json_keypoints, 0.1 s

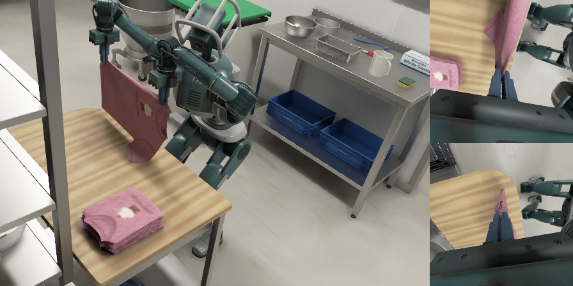R 361 -244 1080, 3 1 -100, -100 -1 -3, 4. L 353 137 1080, 1 0 -100, -100 -2 -1, 4. Base. Camera 1223 1178 1892, -61 -54 -58, -73 67 14
{"right": {"points": [357.4, -244.3, 1200.2, 372.6, -243.4, 1080.6, 349.0, -243.7, 1079.9]}, "left": {"points": [352.5, 137.6, 1199.8, 341.0, 136.9, 1079.7, 365.4, 137.3, 1079.9]}, "base": [0.0, 0.0, 0.000]}

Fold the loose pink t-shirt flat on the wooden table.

{"right": {"points": [333.6, -236.5, 1225.1, 350.0, -235.9, 1105.7, 328.1, -236.2, 1104.7]}, "left": {"points": [329.1, 145.7, 1225.5, 321.0, 145.5, 1105.3, 342.5, 145.9, 1105.8]}, "base": [-0.1, 0.0, 0.000]}
